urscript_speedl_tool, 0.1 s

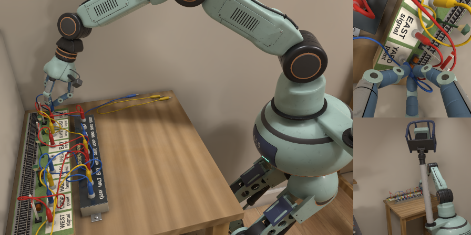R -389 527 887, -41 90 -16, -87 -43 -24, 6, tips 0 -12 146, 8 5 146, -9 5 146. Base. Camera 612, 0 55 83, 100 0 0

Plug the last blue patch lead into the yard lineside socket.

speedl(in_tool([-0.001, -0.008, 0.015, 0.00, 0.00, 0.00]), a=5)
rq_move(255)
set_thumb([0.000, 0.000, 0.000])
set_index([0.000, 0.000, 0.000])
set_middle([0.000, 0.000, 0.000])
set_base([0.000, 0.000, 0.00])
